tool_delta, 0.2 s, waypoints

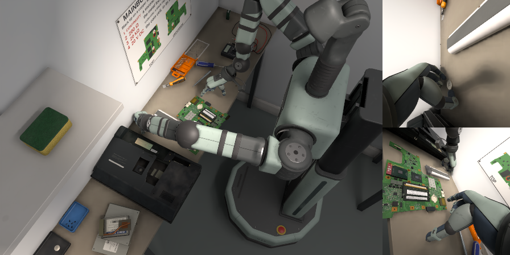R 53 1163 810, -8 100 -5, -99 -9 -8, 60, tips 12 -10 103, 13 89 104, 5 36 62, -9 34 56. L -262 1222 690, -33 94 -8, 23 0 -97, 18, tips 13 -18 91, 14 -61 91, 5 -36 63, -8 -33 56. Base. Camera 1971, -3 87 49, 100 4 0

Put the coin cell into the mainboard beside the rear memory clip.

R500500500500500500501t500500501i500500500m500499499r500500499 L501501503499500500498t501498500i500501501m500500500r500500500 B500500500
